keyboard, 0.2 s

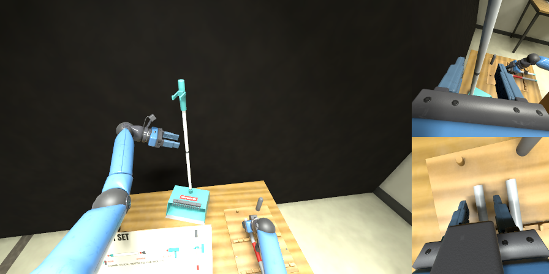R 233 881 446, -6 86 50, 99 0 13, 46. L -143 453 625, 91 37 18, 19 0 -98, 56. Base. Head 0 34. Camera 926, 0 57 82, 100 0 0

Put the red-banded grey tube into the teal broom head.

R> a1 f11 w7
